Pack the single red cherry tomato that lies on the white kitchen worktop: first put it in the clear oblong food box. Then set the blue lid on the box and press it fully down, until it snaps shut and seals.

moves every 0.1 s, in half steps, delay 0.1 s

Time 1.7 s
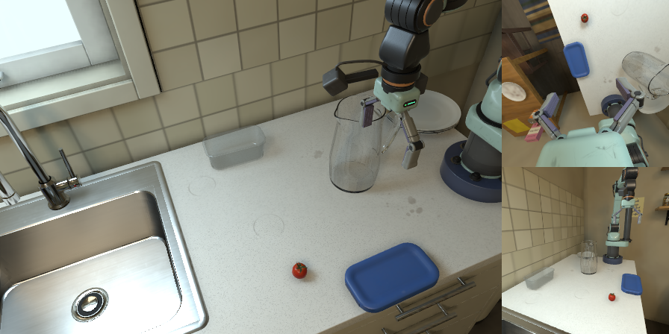C543 R540597356500600500465500594092e596538394

hold
R494508499
R487518499
R472542497
R455570494500500500460
R437598492500500500460
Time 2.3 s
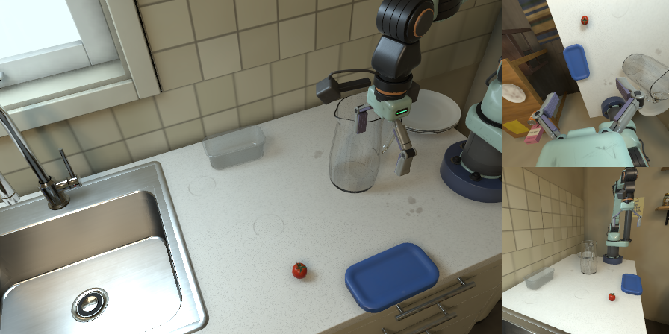C543 R537601356500600500465500594090e594539393

R424616491500500500463
R420626491
R417630491
R417632491
R418634489
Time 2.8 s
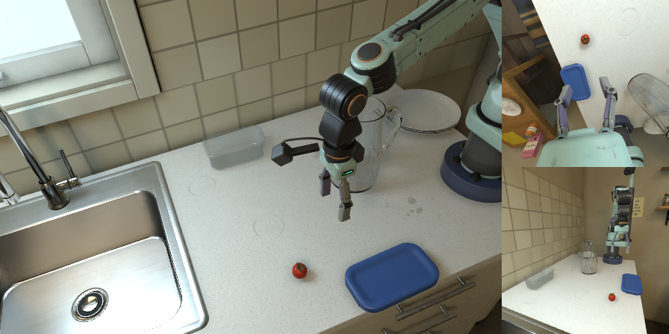C543 R521626354501600500465500594049e578551386

R430632492
R448630494
R466608496
R483580497
R493548500
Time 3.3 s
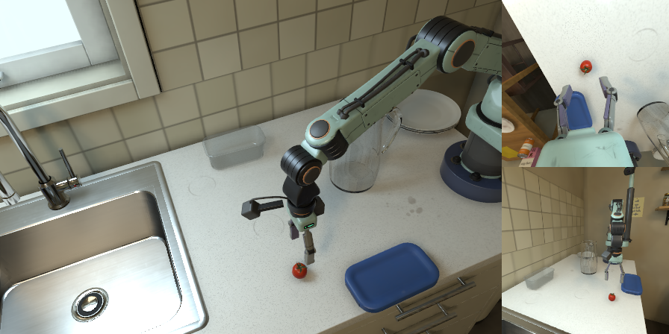C543 R509654352501600500465500594049e563574380

hold
R500508500
hold
hold
R500508500
R500518500
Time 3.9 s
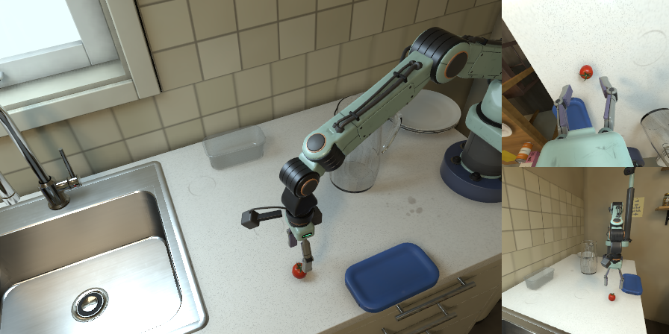C543 R509657352500600500465500594049e562576380

R501536502
R499550503
R502560503
R499560503
R501550502
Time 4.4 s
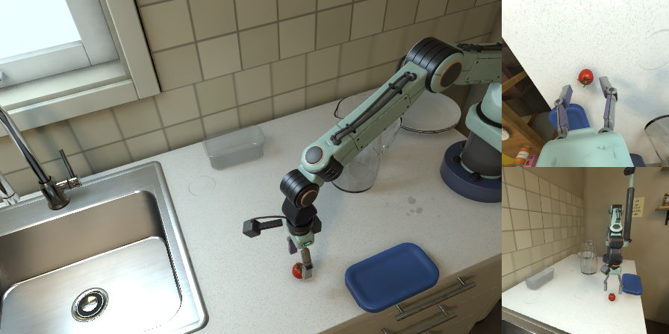C543 R509664352500600500465500594049e561580379

R500536500
hold
R500508500
hold
R500500500500500500477
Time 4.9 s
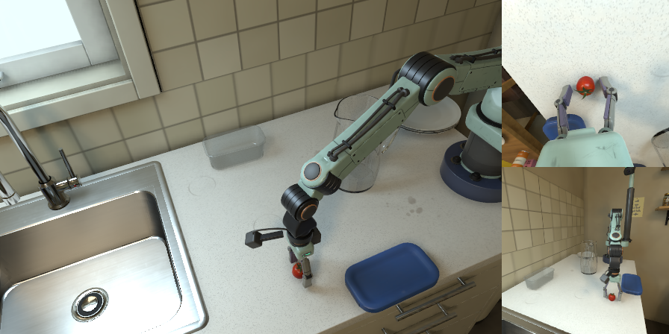C543 R509671353500600500465500594049e560584379

R500500500
hold
hold
hold
hold
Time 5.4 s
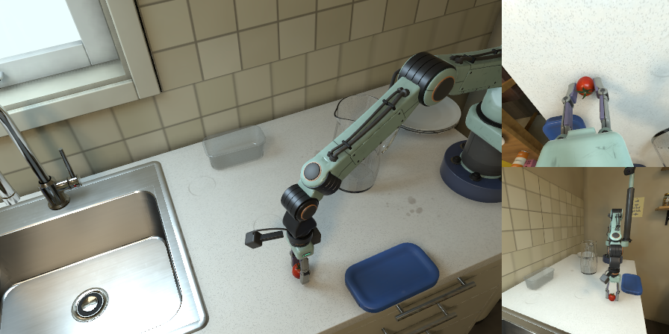C543 R509671353500600500465500594028e560584379

hold
hold
R499488506499504503500
R496470512501510504500
R489438527501520509500
R484414544502530511500
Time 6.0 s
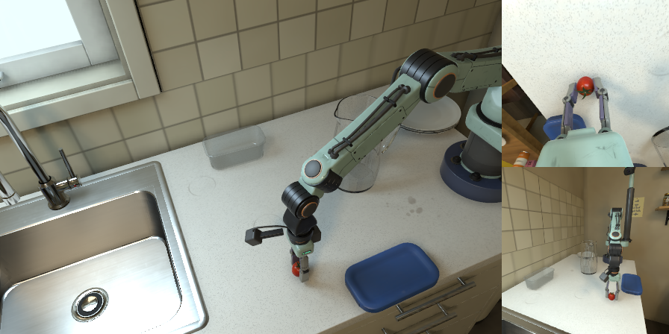C543 R509670353499600500467500594027e560582379

R474400570503538512500
R467402594504542514500
R459424619504546517500
R453448635504546517500
R448474645504548517500
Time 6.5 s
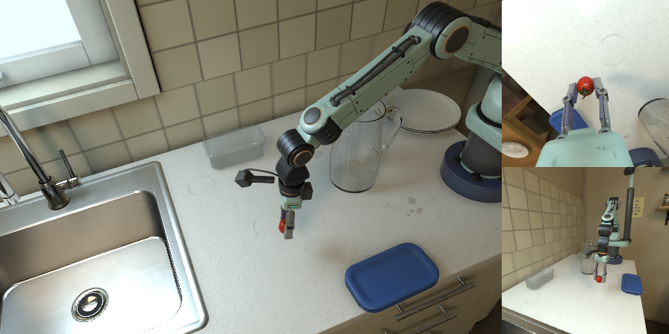C543 R503651369490599504493496600027e564567387

R447488648504548517500
R447496648504546517500
R447498651504546517500
R447498651504546517500
R447498651504548517500
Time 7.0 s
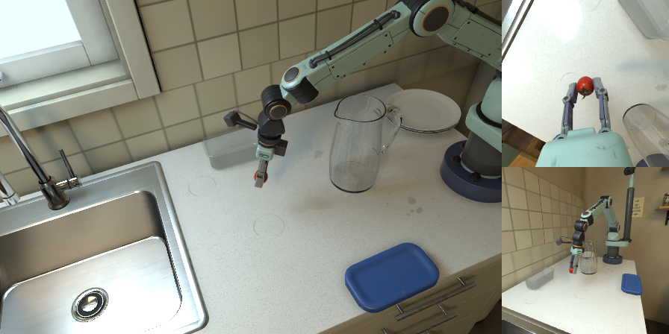C543 R492648400480597511528495596027e561566399

R448498650504548517500
R448498650504546517500
R452498640504544517500
R456502625503538515500
R468514589502526511500
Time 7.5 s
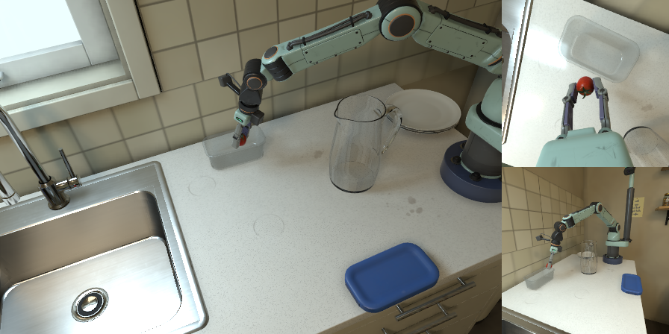C543 R479647434474594523562498578027e554576414

R482522553502514506500
R493520522
R497512507501502502500
hold
hold
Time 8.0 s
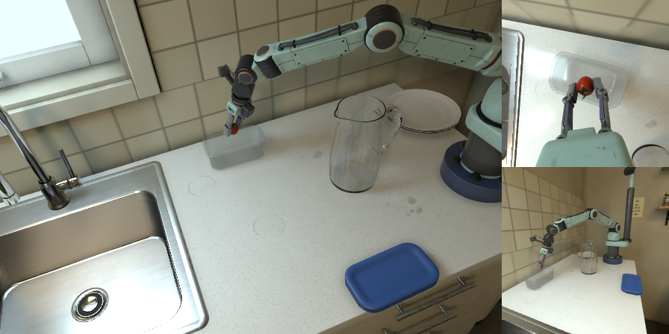C543 R476650444473593526569500572027e552582418

hold
R500510500
R500526500
R498554501
R497574502
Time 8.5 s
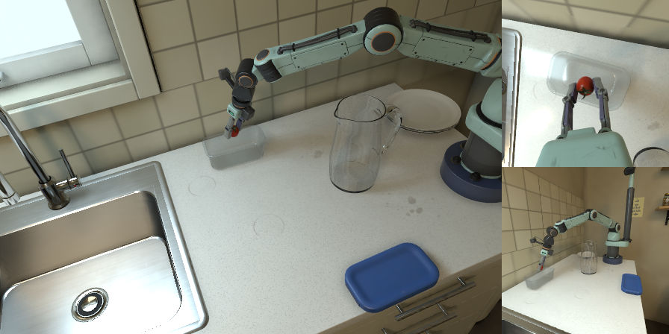C543 R476653444473593526569500572027e552582418

R498584504
R498578504
R497560502
R498544501500500500513
R498524501
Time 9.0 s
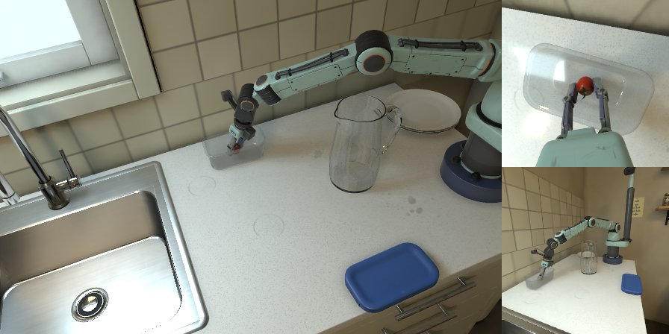C543 R475668444473593526569500572027e550593419

hold
hold
hold
hold
hold
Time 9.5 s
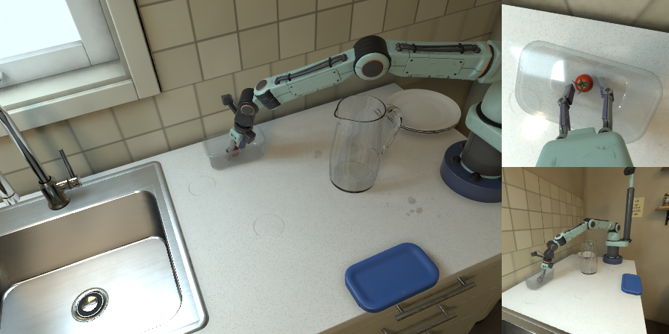C543 R475670444473593526569500572040e549596419

hold
hold
hold
hold
R502488499
R504472495
